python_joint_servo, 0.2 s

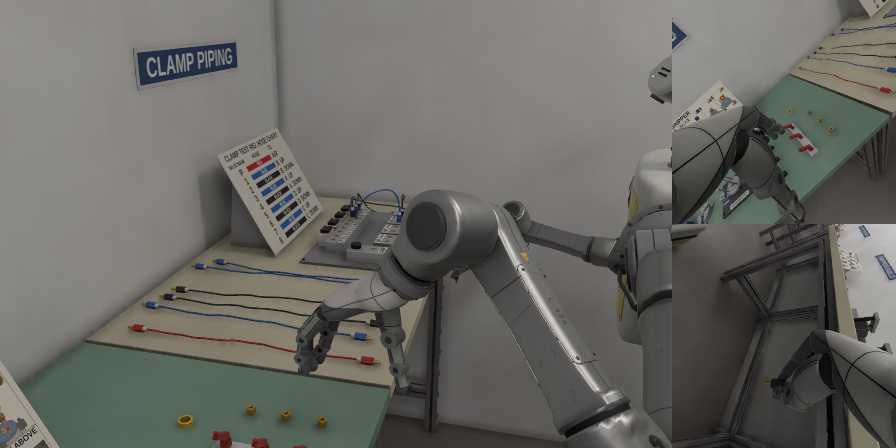R joints 2 45 15 76 -91 66 59, 571 -525 744, 63 -14 -76, 20 98 -2, 0, tips 17 39 134, 17 61 135, 7 47 77, -11 44 69. L joints -12 70 48 135 81 -96 27, 403 528 1052, 0 0 -100, -100 0 0, 104, tips 9 10 133, 25 -112 135, 7 -113 135, -11 -113 131. Torso joints 650. Base. Camera 120 1146 1469, 43 -85 -32, -89 -45 -1
right.servo_j([0.036, 0.791, 0.258, 1.332, -1.593, 1.153, 1.024])
right.gripper.move(0.000)
right.move_thumb(0.017, 0.039, 0.134)
right.move_index(0.017, 0.061, 0.135)
right.move_middle(0.007, 0.047, 0.077)
right.move_ring(-0.011, 0.044, 0.069)
left.servo_j([-0.205, 1.221, 0.830, 2.353, 1.414, -1.683, 0.469])
left.gripper.move(0.104)
left.move_thumb(0.009, 0.010, 0.133)
left.move_index(0.025, -0.112, 0.135)
left.move_middle(0.007, -0.113, 0.135)
left.move_ring(-0.011, -0.113, 0.131)
torso.move(0.650)
base.move(0.000, 0.000, 0.000)

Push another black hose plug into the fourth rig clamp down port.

right.move_thumb(0.021, 0.075, 0.116)
right.move_index(0.024, 0.027, 0.116)
right.move_middle(0.007, 0.047, 0.075)
right.move_ring(-0.011, 0.044, 0.066)
